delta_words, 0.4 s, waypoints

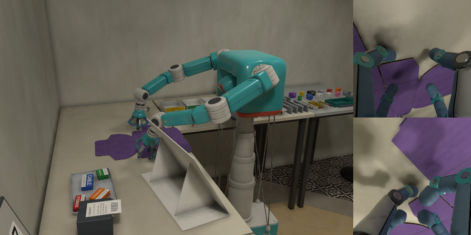R -245 706 1775, -15 99 -2, 25 2 -97, 4, tips 0 2 122, 20 0 91, 0 19 91, -20 0 91. L -170 691 1403, -39 89 23, -50 1 -87, 65, tips 0 39 123, 37 0 122, 0 -40 123, -39 0 123. Base. Camera 1538, 0 34 94, 100 1 0

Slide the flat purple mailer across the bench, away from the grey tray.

R right 14 down 3 near 6 tipaway 0 open 5t500496502i500500501m500500500r500500500 L right 8 down 1 away 9 tipaway 0 open 1t500500500i505500501m500500500r500500500
